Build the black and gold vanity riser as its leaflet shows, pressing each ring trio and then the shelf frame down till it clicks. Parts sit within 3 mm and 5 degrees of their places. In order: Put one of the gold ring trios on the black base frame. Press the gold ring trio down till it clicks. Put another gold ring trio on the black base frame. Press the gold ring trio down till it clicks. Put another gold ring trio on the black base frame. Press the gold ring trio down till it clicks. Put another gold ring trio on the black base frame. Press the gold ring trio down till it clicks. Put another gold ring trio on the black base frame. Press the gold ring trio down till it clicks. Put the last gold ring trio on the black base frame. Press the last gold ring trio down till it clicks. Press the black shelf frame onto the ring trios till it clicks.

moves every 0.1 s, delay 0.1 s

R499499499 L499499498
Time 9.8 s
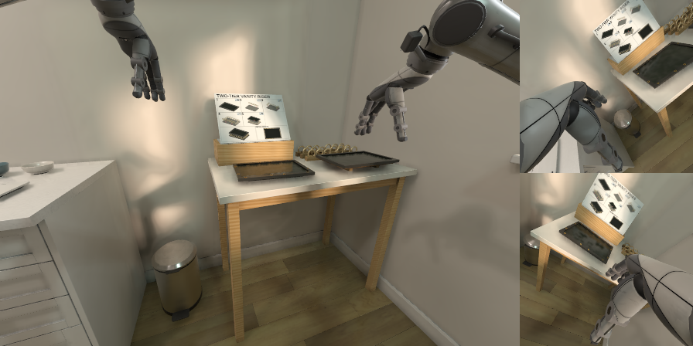C518 R574514372500600500479500598104t509490633i525612635m507613635r489613631e629518299 L436491372500600500521500402104t509510633i525388635m506387635r489387631e402491285 E488519

R499498499
R499495498e499497502 L499496499e501498502
R499492498e499493501 L499492499e501494502
R499488498e499490501 L499489498e501490502
R499485499e499487502 L499486498e501488502
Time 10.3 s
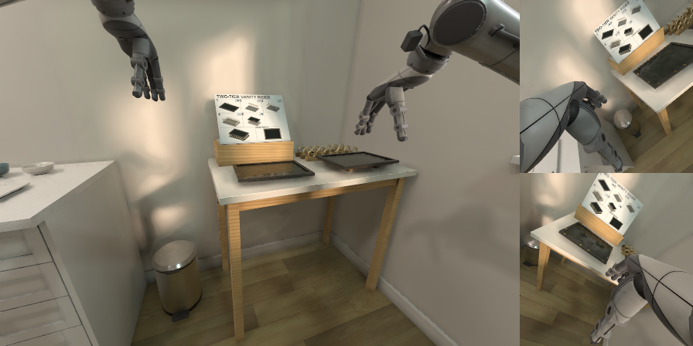C518 R574514372500600500479500598104t509490633i525612635m507613635r489613631e629518299 L436491372500600500521500402104t509510633i525388635m507387635r489387631e402491285 E488519

R499482499e499484502 L499483498e501484502
R499480499e499481502 L499480499e501481502
R499477498e499478502 L499477498e502479502
R499473498e498477503 L499473498e504478502
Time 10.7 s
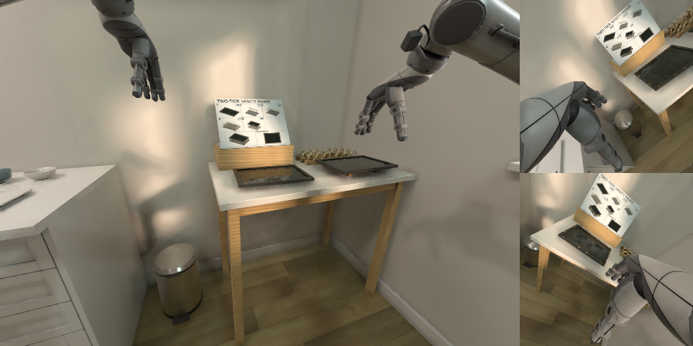C518 R574514372500600500479500598104t509490633i525612635m507613635r489613631e629518299 L436491372500600500521500402104t509510633i525388635m507387635r489387631e402491285 E488519

R499472498e497477504 L499472498e505477502
R499474499e498477503 L499475498e504478502
R499477499e499479502 L499478499e502480502
R499477499e499479502 L499478499e502480502
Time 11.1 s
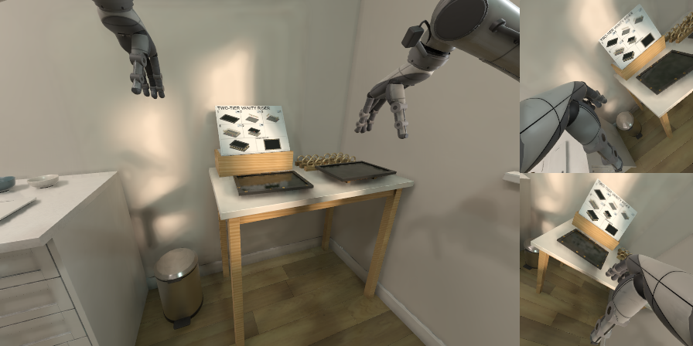C518 R574512372500600500479500598104t509490633i525612635m507613635r489613631e628518300 L436489372500600500521500402104t509510633i525388635m506387635r489387631e403490285 E488519

R499477498e499479502 L499477498e502479502
R499478498e500479501 L499479498e500480502
R499479498e500479501 L499479498e500480502
R499477499e499479502 L499478498e501479502
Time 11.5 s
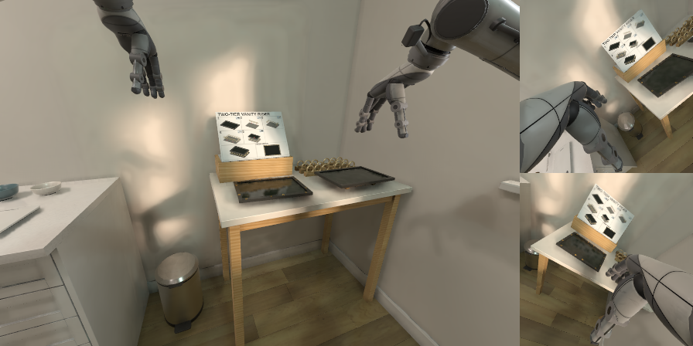C518 R574512372500600500479500598104t509490633i525612635m507613635r489613631e628518300 L436489372500600500521500402104t509510633i525388635m507387635r489387631e403490285 E488519

R499476499e498478502 L499476498e503479502
R499477498e499479502 L499477498e502480502
R499478498e500480502 L499479498e501480502
R500477498e499479502 L499478498e501479502
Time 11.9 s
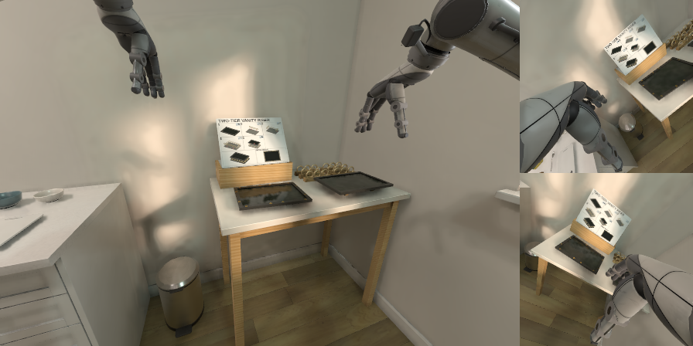C518 R574512372500600500479500598104t509490633i525612635m507613635r489613631e628518300 L436489372500600500521500402104t509510633i525388635m507387635r489387631e403490285 E488519

R499477499e499478502 L499478499e502479502
R499478498e499479502 L499478499e501480502
R499477498e499479502 L499477498e502479502
R499477498e499479502 L499477498e502479502
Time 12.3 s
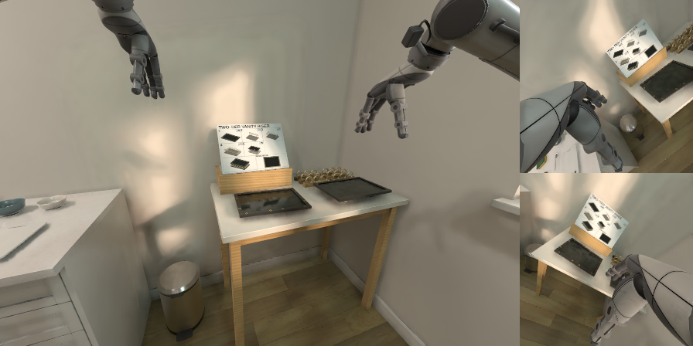C518 R574512372500600500479500598104t509490633i525612635m507613635r489613631e628518300 L436489372500600500521500402104t509510633i525388635m507387635r489387631e403490285 E488519

R499477499e499478502 L499478498e501480502
R499477499e499478502 L499478498e501480502
R499477498e499479502 L499478498e501479502
R499476498e499478502 L499477498e502479502
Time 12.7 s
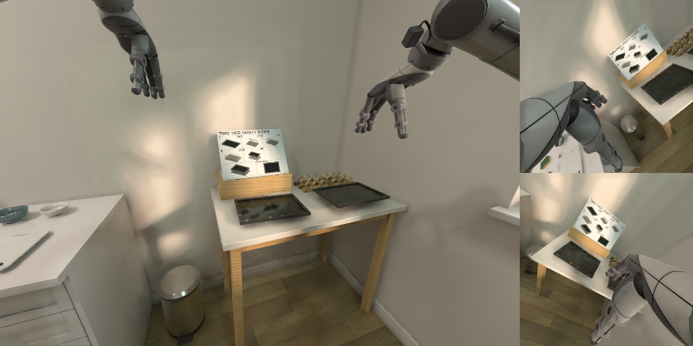C518 R574512372500600500479500598104t509490633i525612635m507613635r489613631e628518299 L436489372500600500521500402104t509510633i525388635m507387635r489387631e403490285 E488519

R499477498e499478502 L499478498e502479502
R499477498e498479502 L499477498e502479502
R499478498e499479502 L499478498e501480502
R499478499e499479502 L499478498e501480503
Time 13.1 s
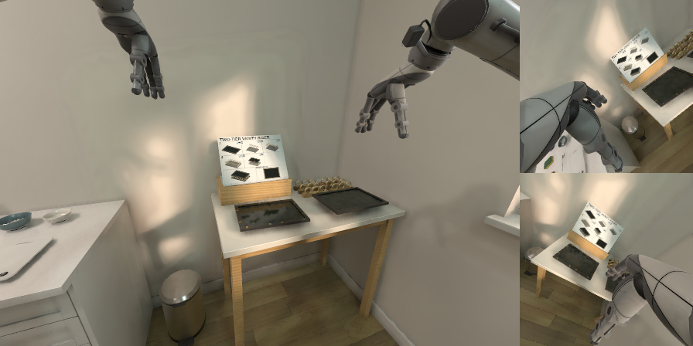C518 R574512372500600500479500598104t509490633i525612635m507613635r489613631e628518299 L436489372500600500521500402104t509510633i525388635m506387635r489387631e403490285 E488519

R498477499e499478502 L499477498e502479502
R498477498e498478502 L499477498e502479502
R499477498e499479502 L499478498e502480502
R499478498e499480502 L498479498e501480502
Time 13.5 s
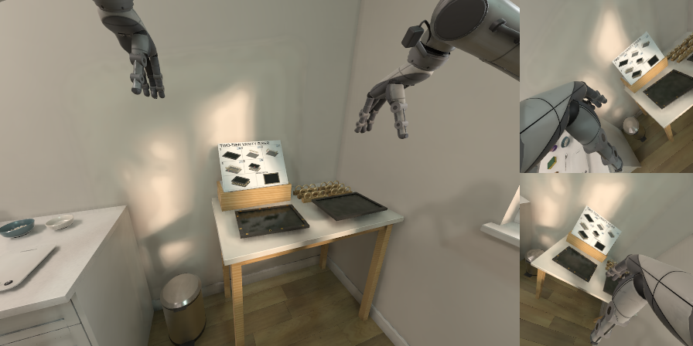C518 R574512372500600500479500598104t509490633i525612635m507613635r489613631e628518299 L436489372500600500521500402104t509510633i525388635m507387635r489387631e403490285 E488519

R499477498e499479503 L498478498e502480502
R499477498e498479503 L499477498e502480502
R499477498e499479502 L499478498e502480503
R499478498e499479502 L499478498e502480502
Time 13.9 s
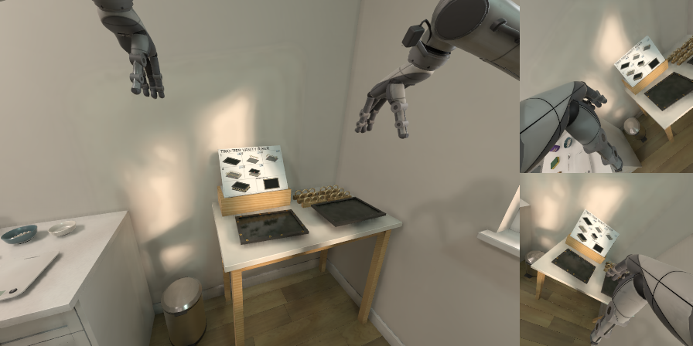C518 R574512372500600500479500598104t509490633i525612635m507613635r489613631e628518299 L436489372500600500521500402104t509510633i525388635m507387635r489387631e403490285 E488519

R499478498e499479502 L499479498e502480502
R499478498e499479502 L499479498e501480502
R499478498e499479502 L499479498e500480502
R499481498e500480501 L499481498e499481502
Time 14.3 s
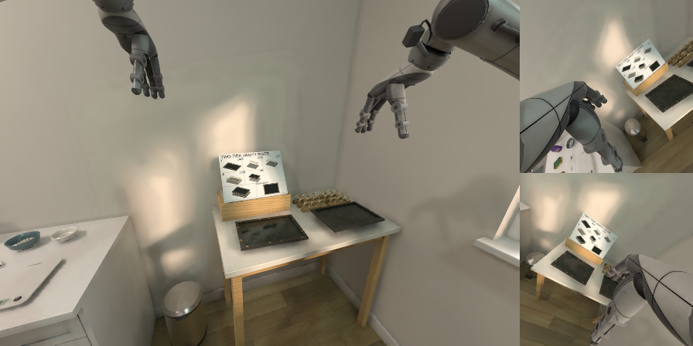C518 R574512372500600500479500598104t509490633i525612635m507613635r489613631e628518299 L436490372500600500521500402104t509510633i525388635m507387635r489387631e403490285 E488519

R498484499e501481500 L499484498e498483502
R499487499e500486501 L498487498e499487502
R499489498e499491502 L498490498e501492502
R499493498e498496503 L499494498e502496502
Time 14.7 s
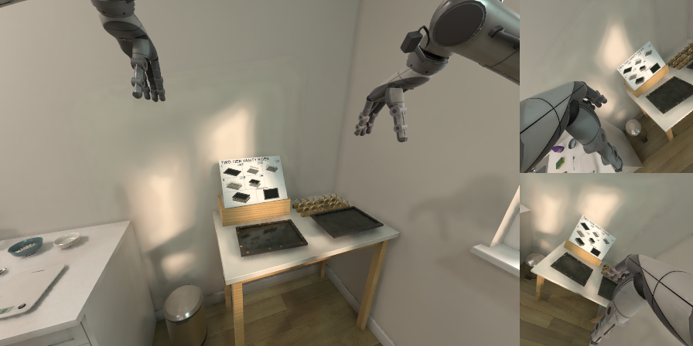C518 R574514372500600500479500598104t509490633i525612635m507613635r489613631e629518299 L436491372500600500521500402104t509510633i525388635m507387635r489387631e401491285 E488519

hold
hold
hold
hold
R498495498 L498496498
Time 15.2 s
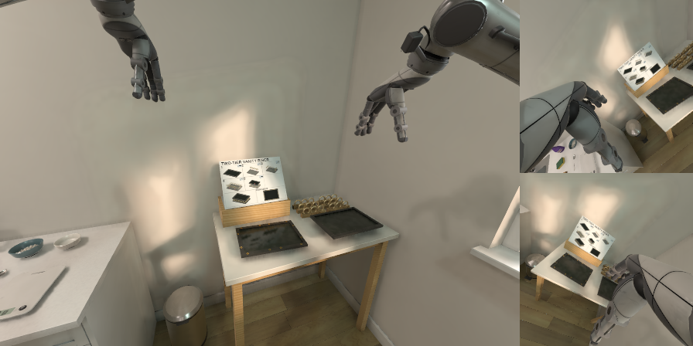C518 R574514372500600500479500598104t509490633i525612635m507613635r489613631e629518299 L436491372500600500521500402104t509510633i525388635m506387635r489387631e401491284 E488519

R499489498e498490502 L498489498e503492503
R499480498e499482502 L499481498e502483503
R499474497e498476503 L499474497e503477502
R499472497e496477505 L499472497e506477503
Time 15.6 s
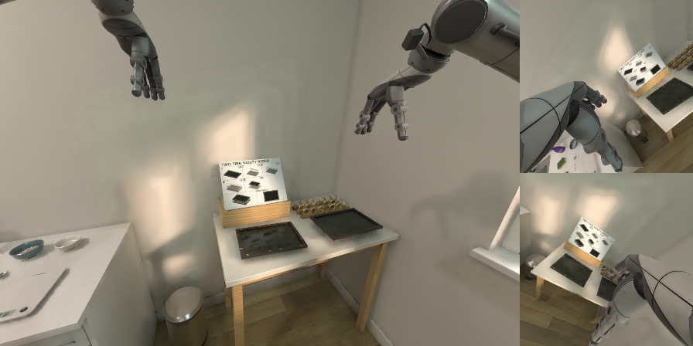C518 R574513372500600500479500598104t509490633i525612635m507613635r489613631e629518298 L436491372500600500521500402104t509510633i525388635m507387635r489387631e402491284 E488519

R499473498e496477504 L499474497e505478503
R498476499e498478503 L499477498e503479503
R498478499e499479503 L498478499e502480503
R498478498e499479503 L498478499e502479503
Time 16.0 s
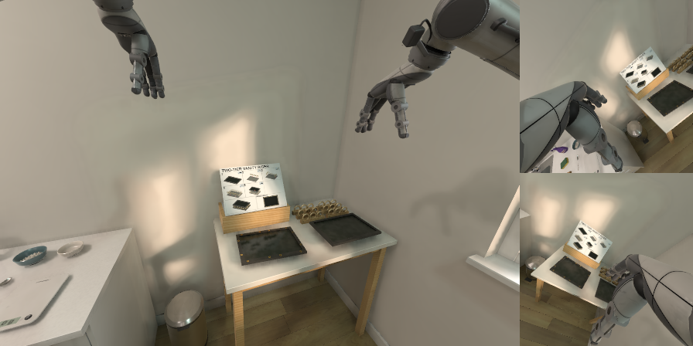C518 R574512372500600500479500598104t509490633i525612635m507613635r489613631e628518299 L436489372500600500521500402104t509510633i525388635m507387635r489387631e403490285 E488519

R499481498e500480501 L499481498e499480502
R499487498e501484499 L499488497e497486501
Re500493500
hold
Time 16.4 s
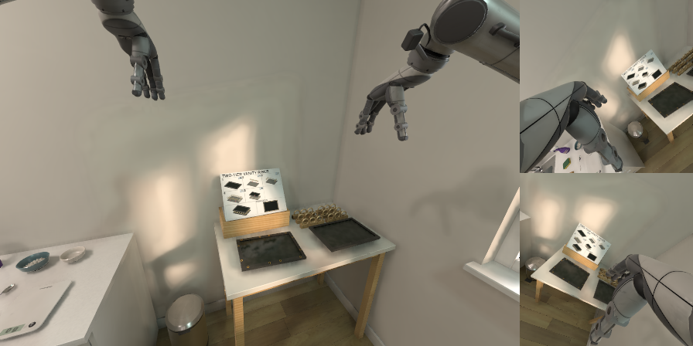C518 R574514372500600500479500598104t509490633i525612635m507613635r489613631e629518298 L436491372500600500521500402104t509510633i525388635m507387635r489387631e402491284 E488519

hold
hold
R499499498
hold
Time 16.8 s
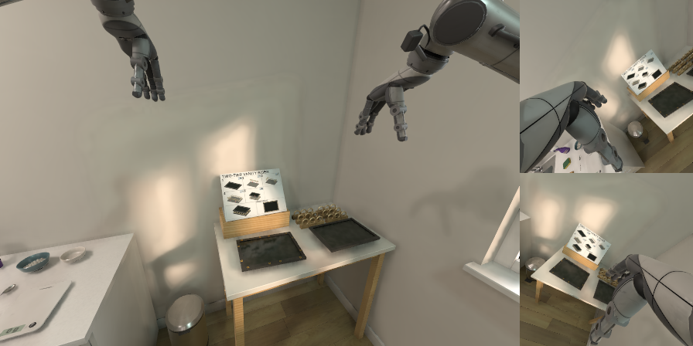C518 R574513372500600500479500598104t509490633i525612635m507613635r489613631e629518298 L436491372500600500521500402104t509510633i525388635m507387635r489387631e402491284 E488519

R497499500501500499500
R494502505501499499500
R491506511502498498500e494507515
R487509516503497498500e492511520
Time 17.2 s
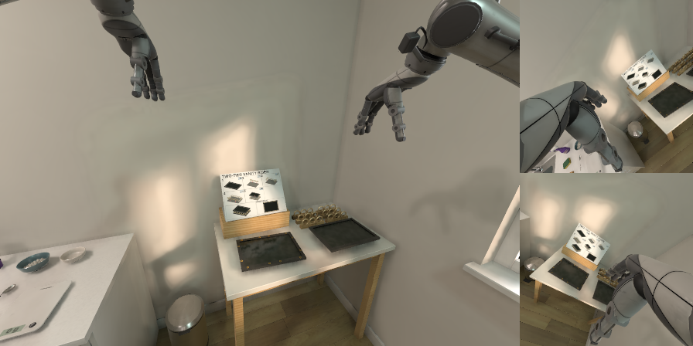C518 R573514373501600500479500598104t509490633i525612635m507613635r489613631e628518299 L436491372500600500521500402104t509510633i525388635m507387635r489387631e401491284 E488519

R485513521504497498500e490514523
R482517525504497497500e488519526
R480521528505496498500e486523529
R479526530506495499500e486531530
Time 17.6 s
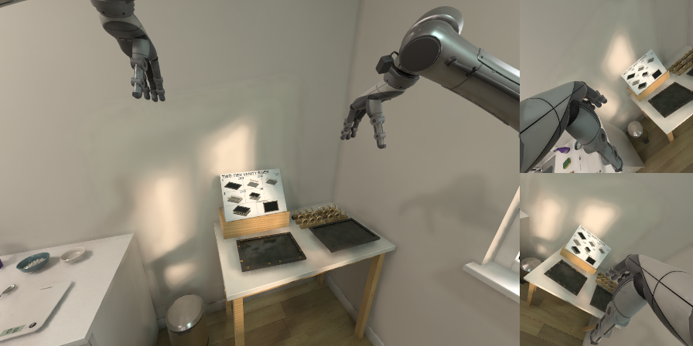C518 R567520382504600505474496597104t509490633i525612635m507613635r489613631e625524308 L436491372500600500521500402104t509510633i525388635m507387635r489387631e401491284 E488519

R479532531506495499500e485539531
R480538533506496500500e484547531
R483544533506497502500e484554528
R488550532506498503500e486562522
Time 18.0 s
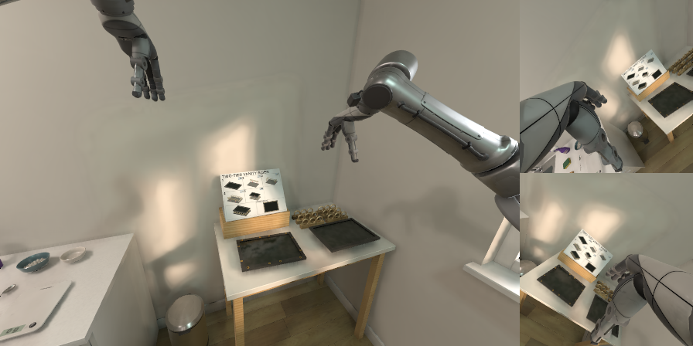C518 R559533397504599513468489594104t509490633i525612635m507613635r489613631e619539320 L436491372500600500521500402104t509510633i525388635m507387635r489387631e402491284 E488519

R494555529505500504500e485569517 Le503502504
R502560526505502505500e485575510
R510565522504504506500e486580501
R519570518504507506500e486580493
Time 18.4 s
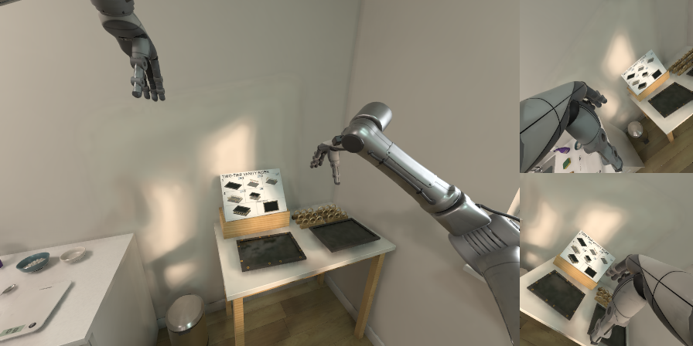C518 R557556410498598520468480593104t509490633i525612635m507613635r489613631e614566326 L436491372500600500521500402104t509510633i525388635m507387635r489387631e402491284 E488519

R529575512502510506500e487579484
R538578505501512505500e488577475
R545581497500514504500e488573467
R551581489499516502500e488567461
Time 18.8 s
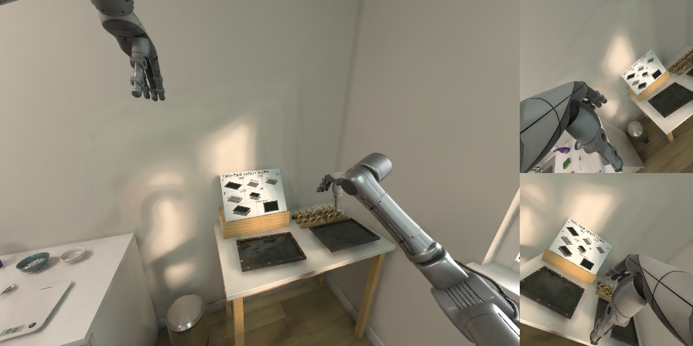C518 R568587416491597524482475595104t509490633i525612635m507613635r489613631e610599319 L436491371500600500521500402104t509510633i525388635m507387635r489387631e402491284 E488519

R555581480498517501500e488561457
R556577473497517500500e488554455
R556573466496517498500e488546455
R554566462495516497500e489538457
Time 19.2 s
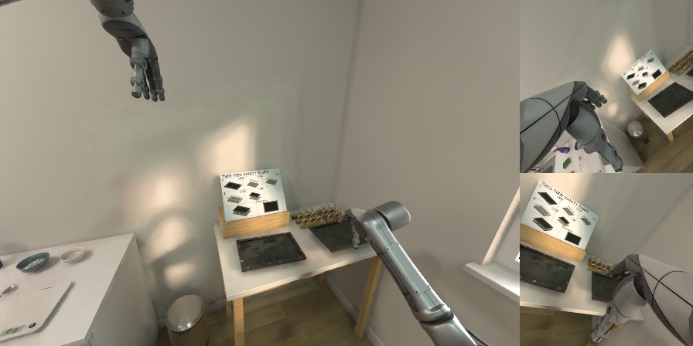C518 R588617411492597524503476597104t509490633i525612635m507613635r489613631e606626300 L436491371500600500521500402104t509510633i525388635m507387635r489387631e401491284 E488519

R549559460495515497500e490531460
R543549461495513496500e491524465
R535540464495511496500e492518471
R527530470496508497500e494512478
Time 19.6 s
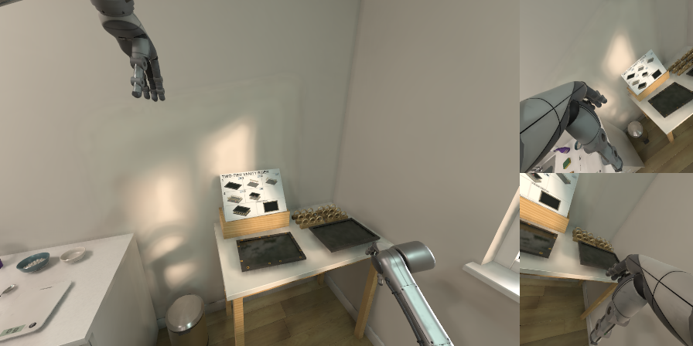C518 R613646394500598518526483595104t509490633i525612635m506613635r489613631e602640282 L436491372500600500521500402104t509510633i525388635m507387635r489387631e401491285 E488519

R518520478497506498500e495508486
R510510487498503498500
hold
hold
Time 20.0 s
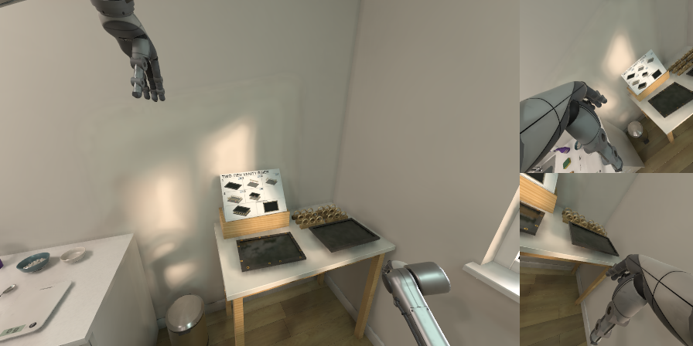C518 R622656384504599513534486593104t509490633i525612635m507613635r489613631e600644274 L436491372500600500521500402104t509510633i525388635m506387635r489387631e401491285 E488519

hold
hold
hold
R498497498
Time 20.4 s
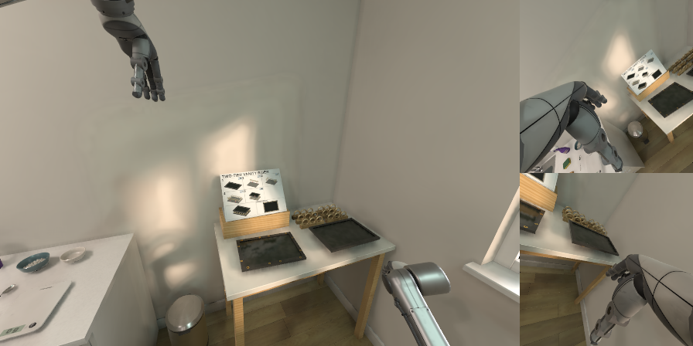C518 R622656384505599513534486593104t509490633i525612635m507613635r489613631e601644274 L436491372500600500521500402104t509510633i525388635m507387635r489387631e402491285 E488519

R498496498
hold
hold
hold
B500499501
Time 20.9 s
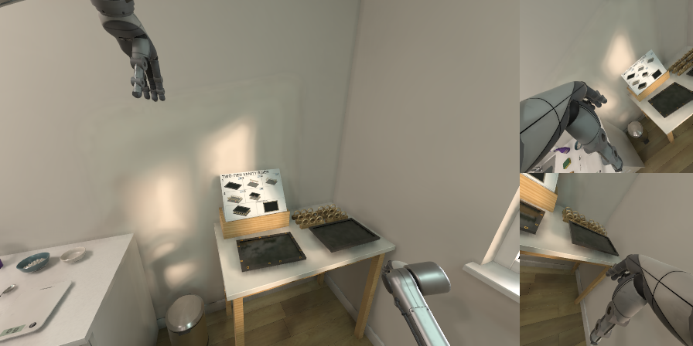C518 R622655384505599513534486593104t509490633i525612635m507613635r489613631e601644274 L436491372500600500521500402104t509510633i525388635m507387635r489387631e402491285 E488519

R499499498 B501496503
B503490506
B505484509
B507478513
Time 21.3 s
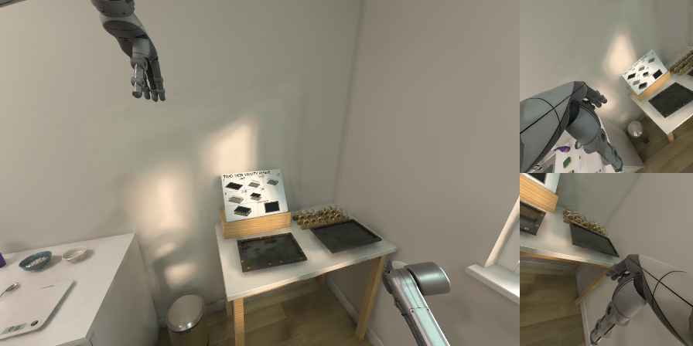C518 R622655384505599513534486593104t509490633i525612635m507613635r489613631e601644274 L436491372500600500521500402104t509510633i525388635m506387635r489387631e402491285 E488519

B509472517
B511466520
B512461523
B514457526
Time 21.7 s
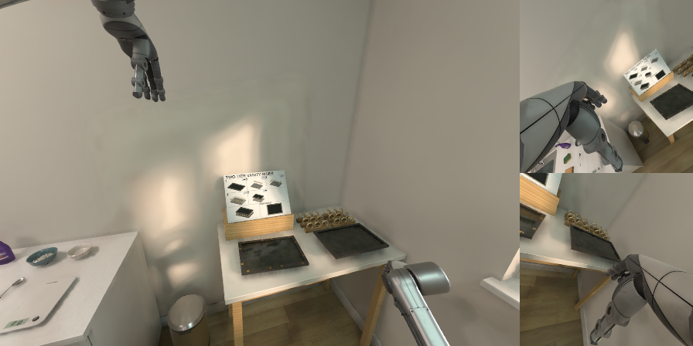C518 R622655384505599513534486593104t509490633i525612635m507613635r489613631e600644273 L436491372500600500521500402104t509510633i525388635m507387635r489387631e401491285 E488519

B515452529
B517448531
B518444534
B520441536
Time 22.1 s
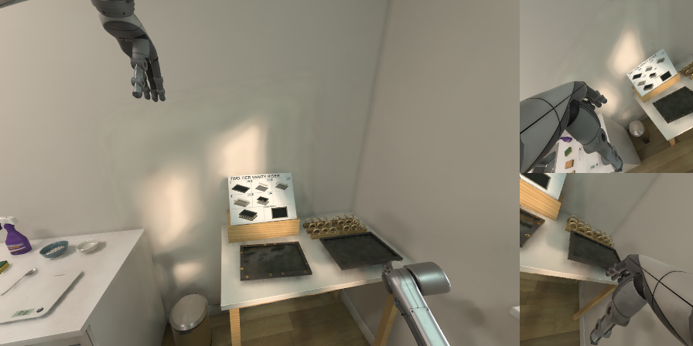C518 R622655384505599513534486593104t509490633i525612635m507613635r489613631e599644272 L436491372500600500521500402104t509510633i525388635m507387635r489387631e400491285 E488519

B521438538
B521435539
B522433540
B523433541
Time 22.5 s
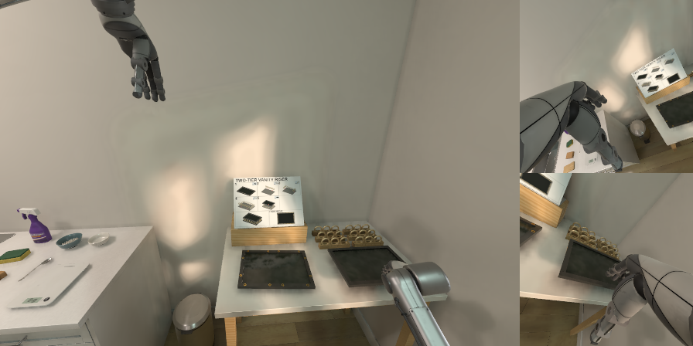C518 R622656384505599513534486593104t509490633i525612635m507613635r489613631e598644271 L436491372500600500521500402104t509510633i525388635m507387635r489387631e400491285 E488519

B523432541
B522432541
B523432541
B523433540
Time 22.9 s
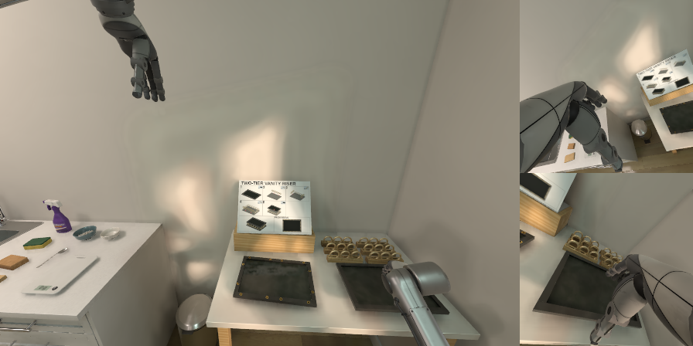C518 R621656384505599513534486593104t509490633i525612635m507613635r489613631e598644271 L436491372500600500521500402104t509510633i525388635m507387635r489387631e399491285 E488519

B522435539
B521437538
B520440537
B518443535
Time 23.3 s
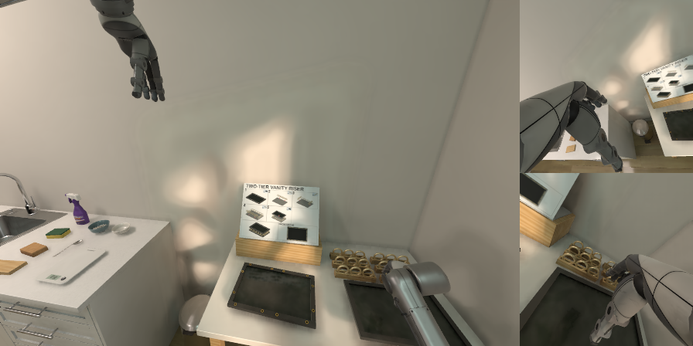C518 R621656384505599513534486593104t509490633i525612635m507613635r489613631e598644271 L436491372500600500521500402104t509510633i525388635m507387635r489387631e399491284 E488519

B517446533
B516450530
B515455527
B513460524
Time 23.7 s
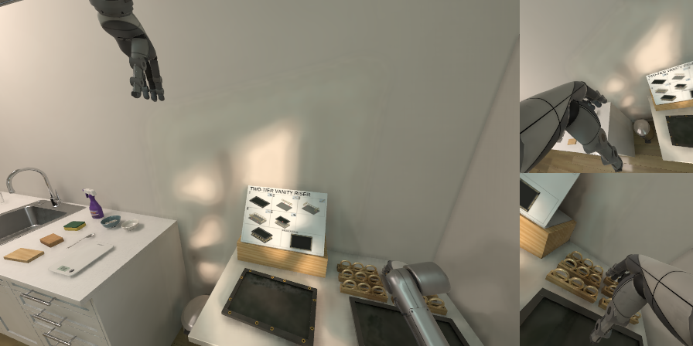C518 R621656384505599513534486593104t509490633i525612635m507613635r489613631e600644274 L436491372500600500521500402104t509510633i525388635m507387635r489387631e401491285 E488519

B512464521
B510469518
B507475515
B505482512
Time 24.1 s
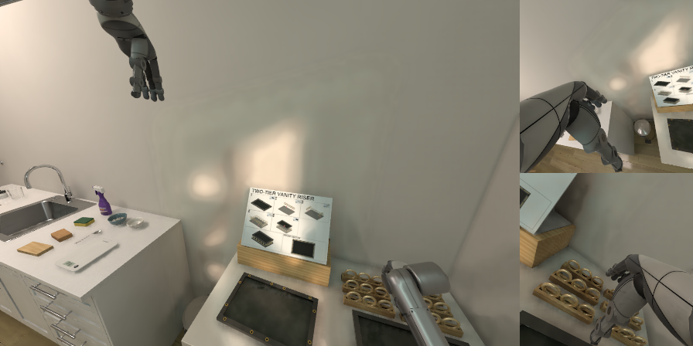C518 R621656384505599513534486593104t509490633i525612635m507613635r489613631e599644272 L436491372500600500521500402104t509510633i525388635m506387635r489387631e400491284 E488519

B504488508
B502493504
hold
hold
